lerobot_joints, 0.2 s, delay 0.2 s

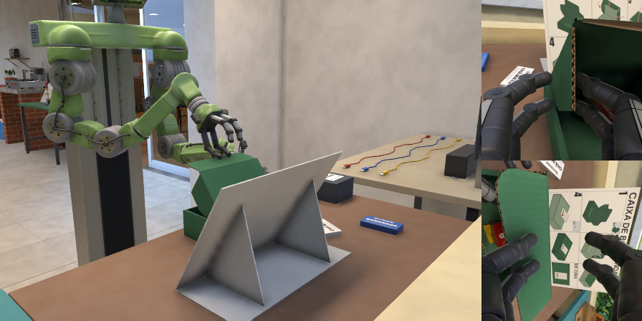R joints -35 -17 79 71 8 -107 59, 573 13 246, 76 0 -65, 65 1 76, 53, tips 18 -35 147, 18 35 146, -18 34 146, -18 -36 147. L joints -3 -35 50 86 43 -33 68, 604 107 121, 93 -31 -21, -30 -95 7, 22, tips 18 19 146, 18 -19 146, -18 -19 146, -18 18 146. Torso joints 636. Base. Camera 1400 -824 484, -66 71 -23, 73 68 -1
{"right_j1.pos": -35.0, "right_j2.pos": -17.2, "right_j3.pos": 78.5, "right_j4.pos": 70.7, "right_j5.pos": 8.1, "right_j6.pos": -106.9, "right_j7.pos": 58.9, "right_grip.pos": 42, "right_thumb_x.pos": 18.5, "right_thumb_y.pos": -34.6, "right_thumb_z.pos": 146.5, "right_index_x.pos": 18.4, "right_index_y.pos": 34.5, "right_index_z.pos": 146.3, "right_middle_x.pos": -18.4, "right_middle_y.pos": 34.2, "right_middle_z.pos": 146.2, "right_ring_x.pos": -18.4, "right_ring_y.pos": -35.8, "right_ring_z.pos": 147.1, "left_j1.pos": -2.6, "left_j2.pos": -34.6, "left_j3.pos": 49.6, "left_j4.pos": 86.2, "left_j5.pos": 42.7, "left_j6.pos": -32.7, "left_j7.pos": 67.9, "left_grip.pos": 17, "left_thumb_x.pos": 18.2, "left_thumb_y.pos": 18.8, "left_thumb_z.pos": 146.4, "left_index_x.pos": 18.4, "left_index_y.pos": -18.7, "left_index_z.pos": 146.2, "left_middle_x.pos": -18.4, "left_middle_y.pos": -18.5, "left_middle_z.pos": 146.2, "left_ring_x.pos": -18.4, "left_ring_y.pos": 18.3, "left_ring_z.pos": 146.1, "t1.pos": 635.7, "forward.pos": 0.0, "left.pos": 0.0, "turn_left.pos": 0.0}

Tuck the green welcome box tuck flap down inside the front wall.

{"right_j1.pos": -34.9, "right_j2.pos": -17.1, "right_j3.pos": 78.4, "right_j4.pos": 70.7, "right_j5.pos": 8.0, "right_j6.pos": -106.7, "right_j7.pos": 58.8, "right_grip.pos": 42, "right_thumb_x.pos": 18.5, "right_thumb_y.pos": -34.8, "right_thumb_z.pos": 146.5, "right_index_x.pos": 18.4, "right_index_y.pos": 34.9, "right_index_z.pos": 146.3, "right_middle_x.pos": -18.4, "right_middle_y.pos": 33.8, "right_middle_z.pos": 146.2, "right_ring_x.pos": -18.4, "right_ring_y.pos": -36.6, "right_ring_z.pos": 147.4, "left_j1.pos": -7.7, "left_j2.pos": -51.0, "left_j3.pos": 68.0, "left_j4.pos": 93.5, "left_j5.pos": 21.8, "left_j6.pos": -59.7, "left_j7.pos": 100.0, "left_grip.pos": 18, "left_thumb_x.pos": 18.2, "left_thumb_y.pos": 19.1, "left_thumb_z.pos": 146.5, "left_index_x.pos": 18.4, "left_index_y.pos": -18.4, "left_index_z.pos": 145.8, "left_middle_x.pos": -18.4, "left_middle_y.pos": -18.6, "left_middle_z.pos": 146.1, "left_ring_x.pos": -18.4, "left_ring_y.pos": 18.7, "left_ring_z.pos": 146.2, "t1.pos": 635.6, "forward.pos": 0.0, "left.pos": 0.0, "turn_left.pos": 0.0}
